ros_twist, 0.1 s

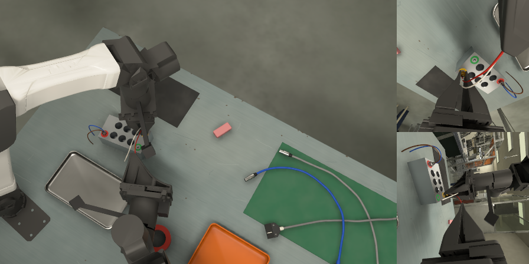R 303 119 124, 83 54 -11, 9 6 99, 0. L 375 162 65, 0 1 -100, -71 70 1, 9. Camera 198 -151 962, 27 23 -94, 64 -77 0

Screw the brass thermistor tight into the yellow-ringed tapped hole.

right_twist: {linear: {x: 0.000, y: 0.000, z: 0.000}, angular: {x: 0.00, y: 0.00, z: 0.00}}
right_gripper: {position: 0.000}
left_twist: {linear: {x: -0.001, y: 0.000, z: 0.000}, angular: {x: -0.01, y: -0.03, z: -2.13}}
left_gripper: {position: 0.007}
